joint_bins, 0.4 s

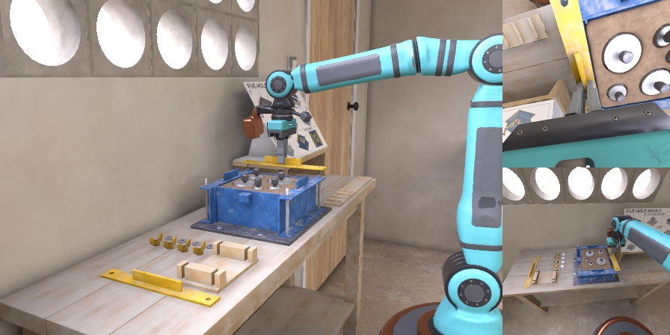R joints 3 -5 106 0 79 8, 603 -25 146, 0 0 -100, 19 98 0, 6. Camera 304 1252 385, 29 -94 -20, -96 -30 -1

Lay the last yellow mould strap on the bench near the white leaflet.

134 124 103 128 156 91 0
